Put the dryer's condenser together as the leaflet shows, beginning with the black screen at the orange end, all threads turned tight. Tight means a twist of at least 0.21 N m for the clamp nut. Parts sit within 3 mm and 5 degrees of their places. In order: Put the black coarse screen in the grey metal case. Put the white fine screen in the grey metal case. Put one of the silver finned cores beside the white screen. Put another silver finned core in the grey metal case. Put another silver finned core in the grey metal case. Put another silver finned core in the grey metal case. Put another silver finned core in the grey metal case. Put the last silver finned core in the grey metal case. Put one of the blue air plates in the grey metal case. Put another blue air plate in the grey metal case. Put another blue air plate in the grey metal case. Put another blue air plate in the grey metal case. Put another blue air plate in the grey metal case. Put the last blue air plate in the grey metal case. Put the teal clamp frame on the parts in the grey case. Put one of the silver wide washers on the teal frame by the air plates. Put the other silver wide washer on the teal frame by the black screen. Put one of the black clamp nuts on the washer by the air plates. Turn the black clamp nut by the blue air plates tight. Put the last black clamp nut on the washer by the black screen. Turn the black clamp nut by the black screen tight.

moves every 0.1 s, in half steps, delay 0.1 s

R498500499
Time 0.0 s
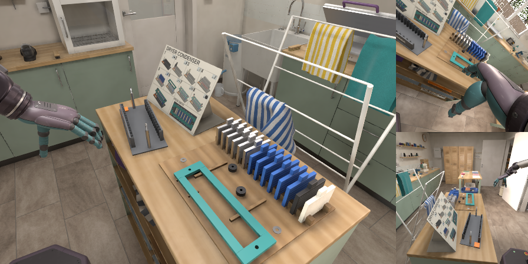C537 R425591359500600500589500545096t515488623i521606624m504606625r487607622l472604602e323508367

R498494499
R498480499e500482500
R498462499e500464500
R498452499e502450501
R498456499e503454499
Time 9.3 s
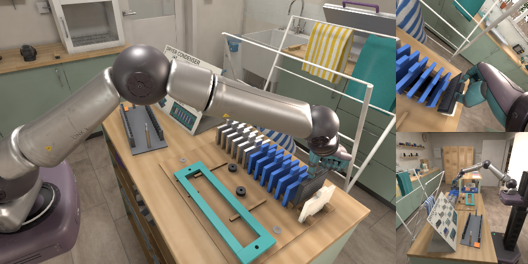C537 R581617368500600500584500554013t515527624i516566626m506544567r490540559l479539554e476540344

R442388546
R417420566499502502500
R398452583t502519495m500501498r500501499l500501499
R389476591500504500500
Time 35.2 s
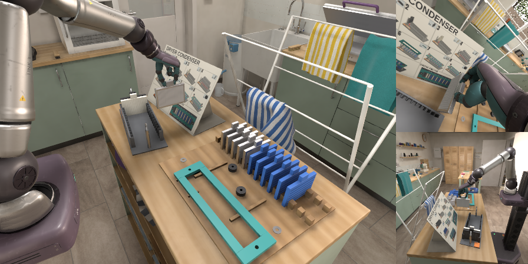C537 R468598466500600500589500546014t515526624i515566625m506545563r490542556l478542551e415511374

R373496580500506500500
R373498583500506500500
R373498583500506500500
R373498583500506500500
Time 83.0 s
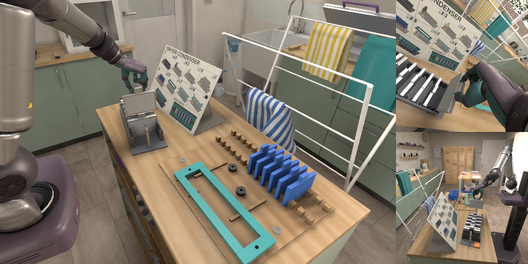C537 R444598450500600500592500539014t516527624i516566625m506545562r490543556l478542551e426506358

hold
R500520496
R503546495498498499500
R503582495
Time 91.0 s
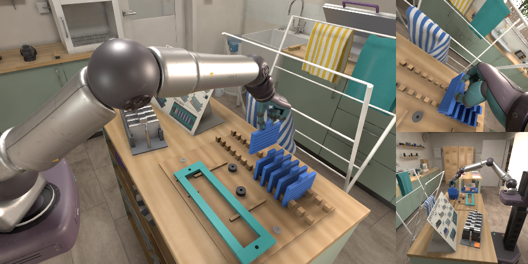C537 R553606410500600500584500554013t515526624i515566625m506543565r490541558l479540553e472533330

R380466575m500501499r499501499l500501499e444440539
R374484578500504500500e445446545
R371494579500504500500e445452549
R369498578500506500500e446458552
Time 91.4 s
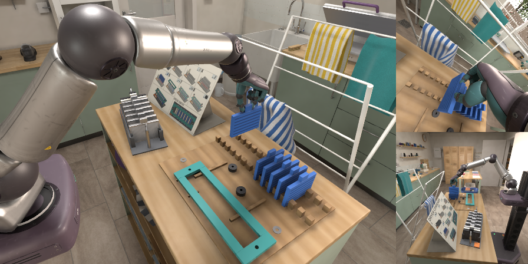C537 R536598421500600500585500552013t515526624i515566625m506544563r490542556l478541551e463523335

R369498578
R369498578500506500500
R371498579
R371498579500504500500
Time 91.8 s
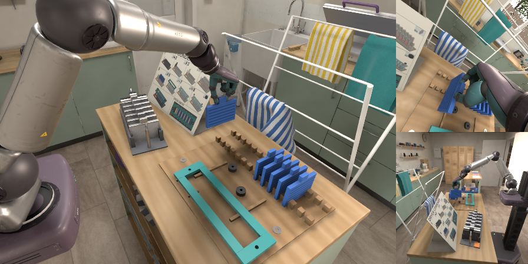C537 R516599434500600500587500550014t515526624i515566625m506544563r490542556l478541551e455517343

R371498579500504500500e462488555
R369498578500506500500e467494555
R369498578
R371498579500504500500
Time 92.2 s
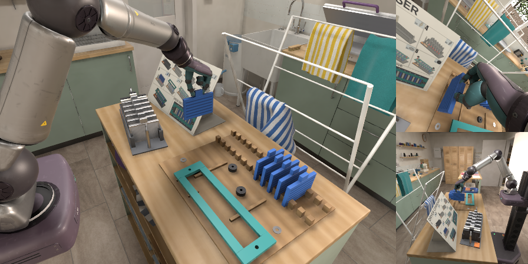C537 R496599447500600500588500547014t515526624i515566625m506544563r490542556l478541551e448514352

R371498579500504500500
R371498579500504500500
R369498578500506500500
R370498576e472520574
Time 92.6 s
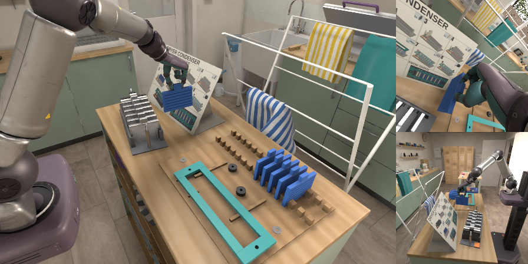C537 R476599460500600500589500545014t515526624i515566625m506544563r490542556l478541551e443515362

R369498578500504500500e473526577
R369498578502504501500e471532580
R369498578502506501500
R369498578
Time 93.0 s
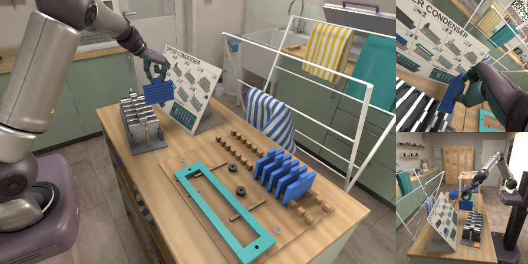C537 R456599472500600500590500543014t515526624i515566625m506544563r490542556l478541551e438518374

R370498576500504500500
R379498572500504500500
R394498562500504500500
R422498546
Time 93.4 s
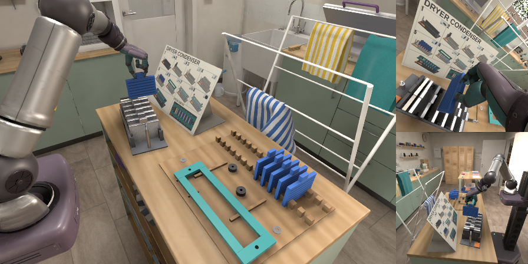C537 R436599485500600500591500540014t515526624i515566625m506544563r490542556l478541551e431524387

R451498525
hold
hold
hold
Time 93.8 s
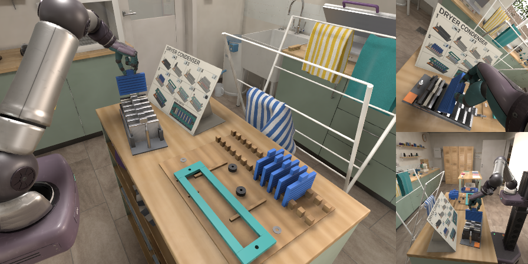C537 R426599491500600500592500539014t515526624i515566625m506544563r490542556l478541551e425528394

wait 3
R500496496
hold
hold
R501520494e509510508
R503546495
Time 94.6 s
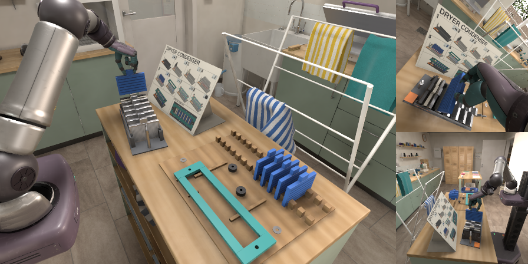C537 R426598491500600500592500539014t515526624i515566625m506544563r490542556l478541551e425528394

R503584495
R502604497
R500602496
R500586496t500519494m500501500r500501499
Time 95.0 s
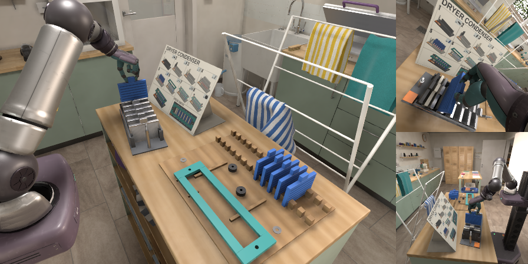C537 R427609491500600500592500539014t515526624i515566625m506544563r490542556l478541551e427531396

R498578495
R499576497e504536525
R499574497e507536525
R499564497
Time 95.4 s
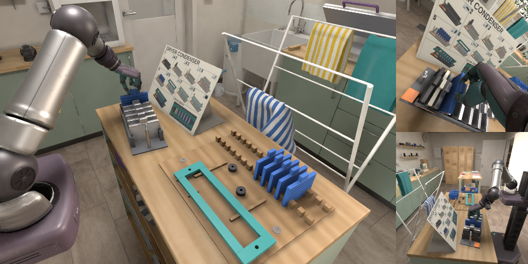C537 R427623491500600500592500539014t514527624i515566625m506545563r490543556l478541551e427535399

R499542497
hold
hold
hold
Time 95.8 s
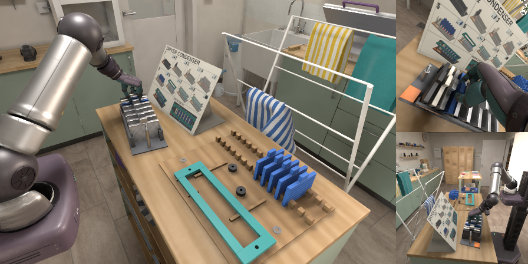C537 R427631491500600500592500539014t514527624i515566625m506545563r490543556l478541551e428539402

hold
R500498496t501514496i502486496
R500494496t500505499i501495499
R504470493t500499500i500501500
R514444487t500497500i500503500
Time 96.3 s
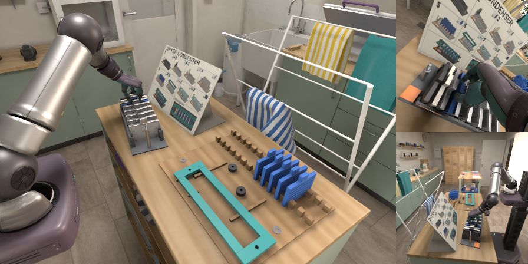C537 R427631491500600500592500539014t515526624i515566625m506545563r490543556l478541551e428539402

R540426470t500495500i500505500
R567424450500498500500t500490500i500510500m500499505r500500503l500500503
R595442432t500493500i500508500m500500506r500499503l500499503e549444424
R613464421500496500500m500500506r500498507l501498506e557448419
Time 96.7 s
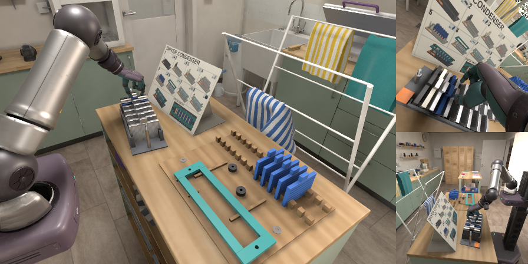C537 R432622488500600500592500539023t514520624i515573625m506545564r490543556l478541552e430533396

R621484414500496500500m500500505r500499503e557456419
R624492414500494500500m500499505r500500502l500500503
R623496411r500500502l500500502
R626498410500496500500
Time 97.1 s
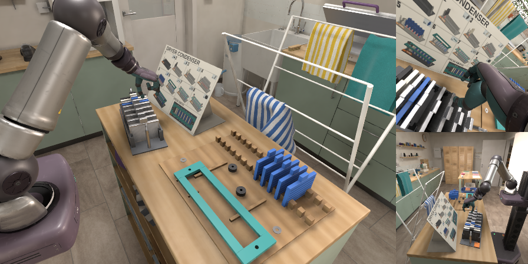C537 R450618476500600500591500542030t514516624i515578625m506544572r490541562l478540557e438525383

R626498410500496500500r500500502
R628498411500496500500r500500502l501500501e539480426
R626498410500496500500e541486427
R626500410500496500500
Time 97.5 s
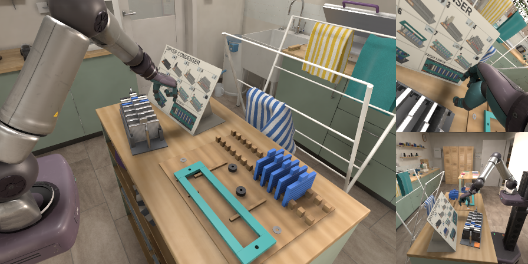C537 R470618462500600500590500544029t514516624i515578625m506544574r490541564l478539559e444520371

R626500410500494500500r500499501
R626500410
R626502410500496500500
R626502410500496500500
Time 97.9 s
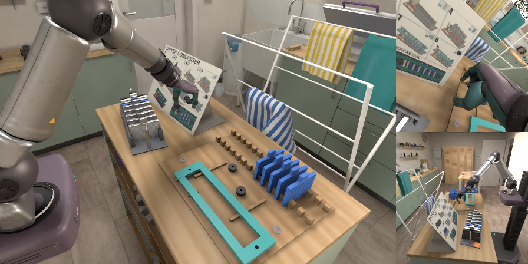C537 R490618449500600500589500546029t514516624i515578625m506544574r490540566l479539559e450519360

R628502411500496500500e547514437
R628502411500496500500e551522434
R628502411501496498500e554528432
R626502410501494498500
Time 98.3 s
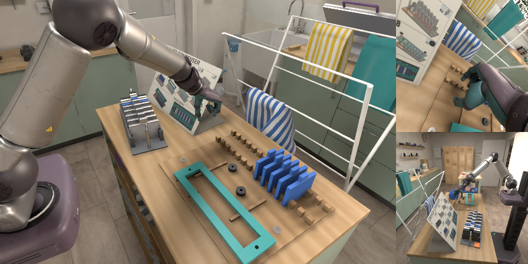C537 R510619436499600500588501548029t514516624i515578625m506544574r490540566l479539559e457520351

R626502410
R626502410500496500500
R628502411500496500500
R627502413502496501500
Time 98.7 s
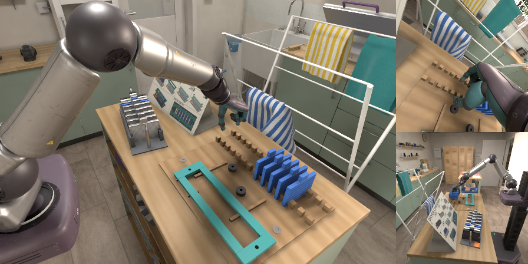C537 R530619422500600500586500550029t514516624i515578625m506544574r490540566l479539559e465525340

R628506411501496498500e560572430
R621510414501496498500e557578436
R603524427501496498500e550574452
R577534445
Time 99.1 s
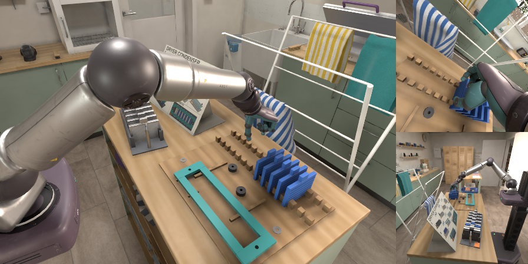C537 R550620409500600500585500552029t514516624i515578625m506544574r490540566l479539559e474536330

R545532465
R521520482
hold
hold
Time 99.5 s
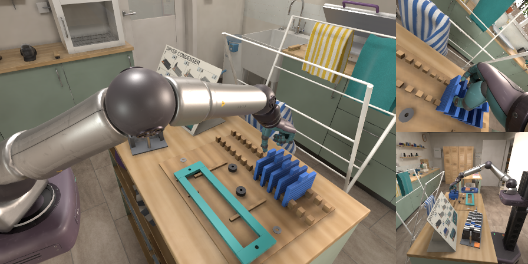C537 R560625402500600500584500554029t514516624i515578625m506544574r490540566l479539559e479543326

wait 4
R497498501
hold
R497498501
hold
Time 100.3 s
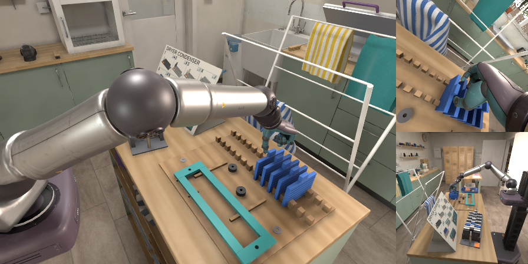C537 R560625402500600500585500553029t514516624i515578625m506544574r490540566l479539559e479544326

hold
R496510500500498500500t500505500i500495500
R496522500
R496532500i500495500
R498532499t500504500i500495500
R498524499i500495500
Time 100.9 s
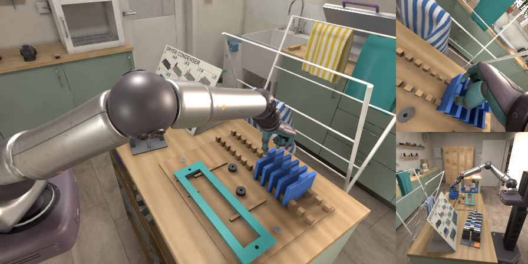C537 R560628402500600500584500554023t514521624i515573625m507544574r490540566l479539559e479545326

Rt500503500i500495500
Rt500504500i500495500
Ri500495500
Rt500501500i500499500
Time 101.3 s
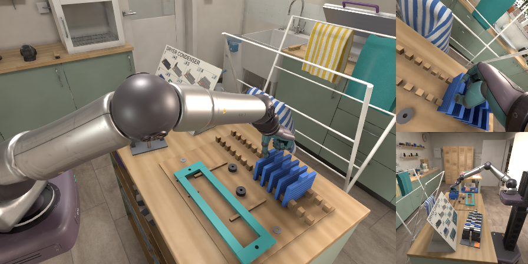C537 R560631402500600500584500554017t515524624i515568626m507544574r490540566l479539559e480546327

Rt501506499i501493498r500500499
R498494499t501513497i502486496m500500497r500500497l500500497
R498472499t502518495i503481494
R498440499m500500497r500500497
R498402499t502519495i503482494m500500497r500500497l501501498e482472487
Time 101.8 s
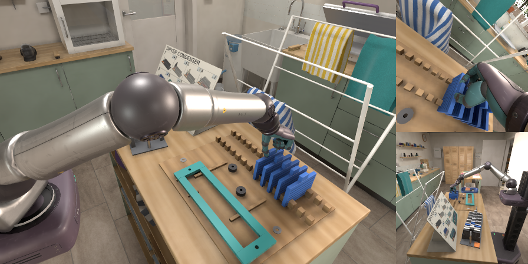C537 R560630402500600500584500554014t515526624i515565625m507544571r490540563l479539557e480545327

R496374500m500500497l501501498e477464487
R484362507m500500497r500500497l501501498
R468362516m500500497l500500498
R438386536500502500500m500500497r500501497l500500498
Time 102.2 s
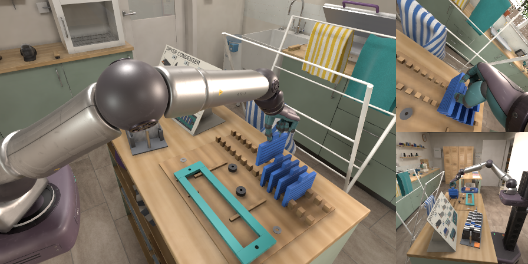C537 R559611403500600500584500554014t515526624i516565625m507544567r490540560l479541554e476540325

R411418553500504500500
R387452567500504500500m500500497r500501498l500501498e447434530
R376476575500504500500e445440536
R370490576500506500500e445444540
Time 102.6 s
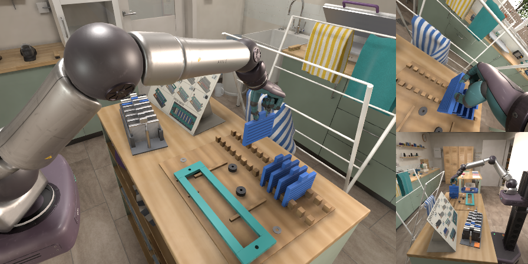C537 R546599411500600500585500553014t515526624i516565625m507544564r490541557l478541552e468529327

R369496578m500501499r500501499
R370498576499506502500
R370498576
R370498576500506500500r499502499
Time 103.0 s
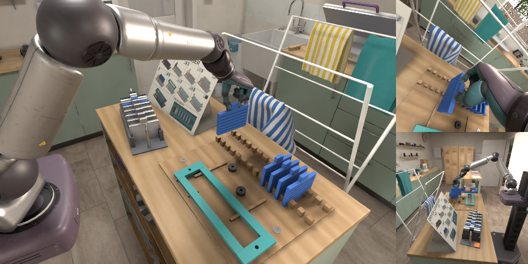C537 R526598423500600500587500550014t515526624i516565625m507545562r490542556l478541551e459520334

R368498575e453470551
R368498575500506500500
R371498574
R370498576500504500500
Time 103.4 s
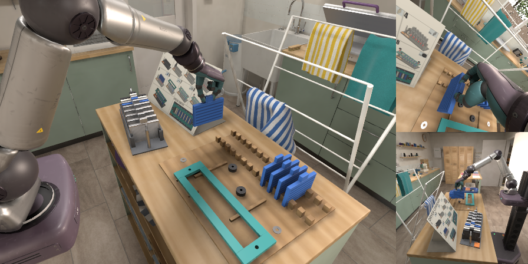C537 R505598436500600500588500548014t515526624i516565625m507545562r490543556l478542551e451514342

R370498576500504500500
R370498576500506500500e472498558
R370496576
R370498576500504500500
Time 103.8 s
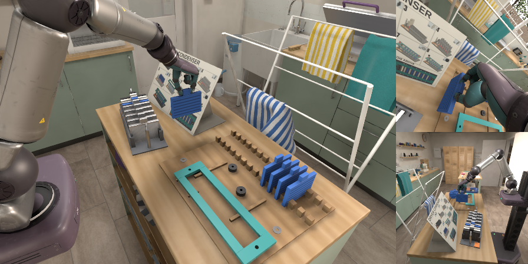C537 R485598448500600500589500545014t515526624i516565625m507545562r490543556l478542551e445513351

R371498574500504500500
R368498575500506500500
R369498574e479520575
R368498575500504500500
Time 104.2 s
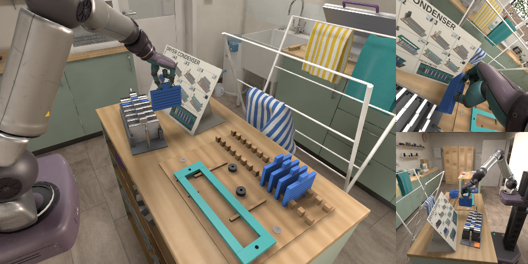C537 R465598460500600500590500543014t515526624i516565625m507545562r490543556l478542551e441514362

R370498576502504501500
R370498576502506501500
R372498573
R386498564500504500500
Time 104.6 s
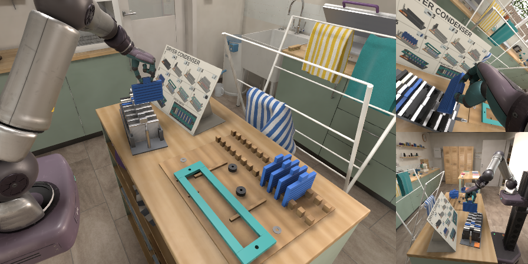C537 R445598473500600500591500540014t515526624i516565625m507545562r490543556l478542551e437518374

R404498552e466536568
R438498534
hold
R486498504
